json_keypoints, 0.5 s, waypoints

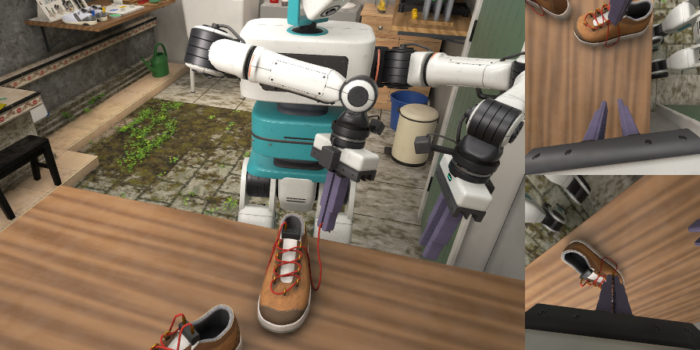R 472 75 173, 21 -13 -97, 76 64 8, 4. L 508 267 171, 0 -14 -99, -100 0 0, 24. Base. Camera 1118 31 695, -83 -11 -54, -14 99 1
{"right": {"points": [446.0, 91.0, 289.5, 462.6, 67.8, 172.4, 480.7, 83.0, 174.3]}, "left": {"points": [507.9, 283.7, 289.7, 485.5, 266.6, 171.0, 530.0, 266.6, 170.9]}, "base": [0.0, 0.0, 0.000]}

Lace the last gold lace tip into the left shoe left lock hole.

{"right": {"points": [384.2, 61.6, 255.1, 434.0, 13.8, 156.4, 445.8, 30.5, 156.4]}, "left": {"points": [507.7, 283.4, 289.6, 485.3, 266.3, 170.9, 529.8, 266.3, 170.8]}, "base": [-0.1, 0.0, 0.000]}
